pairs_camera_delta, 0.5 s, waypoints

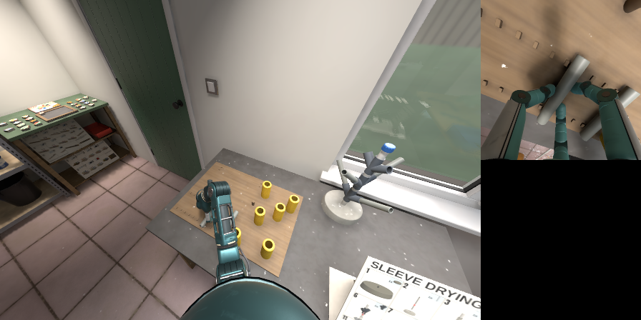R -139 252 758, 0 72 69, 88 33 -35, 32, tips 0 -19 154, 23 13 153, -23 13 153. Base. Head 8 43. Camera 731, 0 -73 -68

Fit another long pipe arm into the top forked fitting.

position x=+6 y=-16 z=-11 rotation rx=+0.3 ry=+0.5 rz=-0.5 grip=-15 thumb thumb_x=+0 thumb_y=+21 thumb_z=-11 index index_x=-7 index_y=-4 index_z=-3 middle middle_x=+7 middle_y=-4 middle_z=-2 | base forward=+0 left=+0 turn_left=+0.0 | head pan=+0.1 tilt=+0.0
